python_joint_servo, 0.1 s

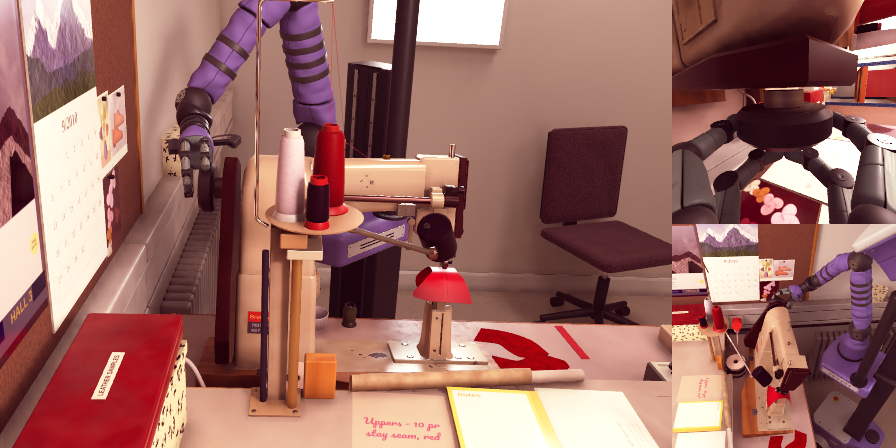R joints -12 10 -26 135 94 60 -135, 506 119 1110, 52 73 -43, 31 31 90, 87, tips 18 -51 146, 18 52 146, -18 7 140, -18 -8 140. Torso joints 555. Camera 1263 1132 1515, -70 -62 -35, -67 74 5
arm.servo_j([-0.210, 0.176, -0.447, 2.350, 1.633, 1.048, -2.348])
arm.gripper.move(0.087)
arm.move_thumb(0.018, -0.051, 0.146)
arm.move_index(0.018, 0.052, 0.146)
arm.move_middle(-0.018, 0.007, 0.140)
arm.move_ring(-0.018, -0.008, 0.140)
torso.move(0.555)

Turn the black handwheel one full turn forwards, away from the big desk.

arm.servo_j([-0.158, 0.345, -0.462, 2.439, 1.882, 1.407, -2.695])
arm.gripper.move(0.072)
arm.move_thumb(0.018, -0.023, 0.143)
arm.move_index(0.018, 0.007, 0.138)
arm.move_middle(-0.018, 0.006, 0.140)
